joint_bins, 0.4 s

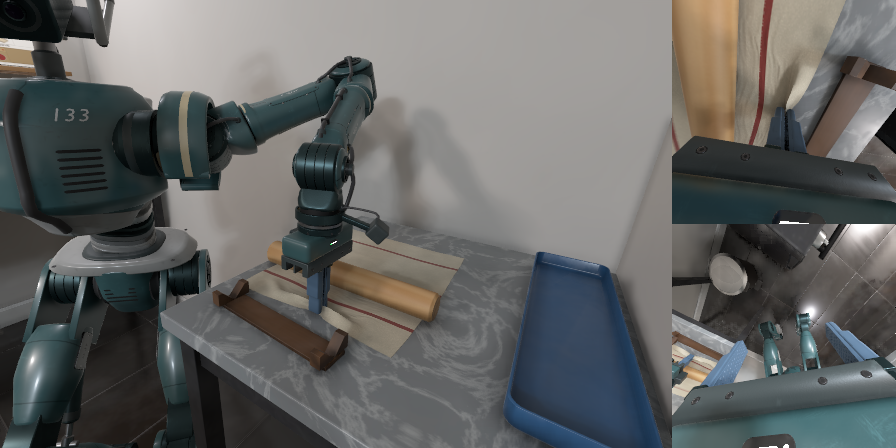R joints 137 18 -104 82 -47 98 -118, 413 -54 288, 0 0 -100, 0 -100 0, 110. L joints 25 115 -40 132 100 -65 70, 268 410 13, 0 -1 -100, 70 -72 1, 2. Torso joints 250. Base. Camera 691 342 294, -92 20 -33, 20 98 3

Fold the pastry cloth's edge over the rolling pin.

128 129 128 129 128 128 128 255 132 132 131 128 135 124 125 0 128 128 128 128
